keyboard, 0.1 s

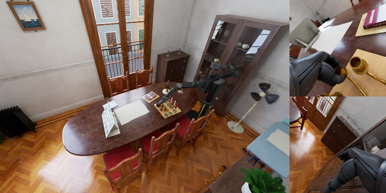R 1538 1154 2126, 0 100 0, -52 0 85, 81, tips 13 -10 103, 18 89 104, 3 90 105, -11 90 102, -24 88 86. L 272 1435 1404, 5 100 2, 99 -5 12, 19, tips 13 -23 104, 20 -54 105, 5 -54 105, -8 -33 50, -17 -33 45. Base. Camera 1497, 2 66 75, 100 -3 0

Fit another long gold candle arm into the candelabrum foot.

L> r3 i1 l2 x15 ring -1 0 -1
